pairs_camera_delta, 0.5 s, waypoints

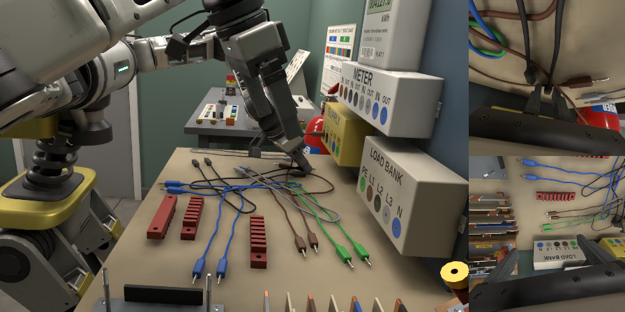R 56 -53 482, 37 84 38, -22 -32 92, 110. L 182 26 925, 58 69 42, -27 -32 91, 21. Base. Camera 334, 4 -95 -32

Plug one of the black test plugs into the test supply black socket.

L: position x=+0 y=+0 z=+0 rotation rx=+0.1 ry=+0.0 rz=+0.0 grip=-21
